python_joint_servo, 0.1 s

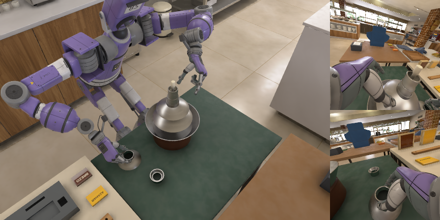R joints 122 102 -122 131 9 -25 128, 436 -321 38, 36 56 -75, 84 -55 0, 27, tips 15 16 124, 15 74 125, 6 43 69, -10 40 61. L joints 133 50 -84 120 -105 48 -89, 519 -5 276, -6 -70 -71, -100 8 1, 53, tips 15 0 125, 15 -93 126, 6 -44 74, -10 -40 66. Torso joints 297. Base. Camera 946 -652 977, -44 51 -74, 77 64 -1
right.servo_j([2.122, 1.779, -2.121, 2.285, 0.149, -0.431, 2.227])
right.gripper.move(0.027)
right.move_thumb(0.015, 0.016, 0.124)
right.move_index(0.015, 0.074, 0.125)
right.move_middle(0.006, 0.043, 0.069)
right.move_ring(-0.010, 0.040, 0.061)
left.servo_j([2.328, 0.867, -1.472, 2.092, -1.829, 0.836, -1.553])
left.gripper.move(0.053)
left.move_thumb(0.015, 0.000, 0.125)
left.move_index(0.015, -0.093, 0.126)
left.move_middle(0.006, -0.044, 0.074)
left.move_ring(-0.010, -0.040, 0.066)
torso.move(0.297)
base.move(0.000, 0.000, 0.000)

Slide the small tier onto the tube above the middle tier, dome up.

right.gripper.move(0.013)
right.move_thumb(0.016, 0.038, 0.120)
right.move_index(0.018, 0.053, 0.120)
right.move_middle(0.006, 0.043, 0.066)
right.move_ring(-0.010, 0.041, 0.058)
left.move_thumb(0.015, -0.001, 0.125)
left.move_index(0.015, -0.093, 0.125)
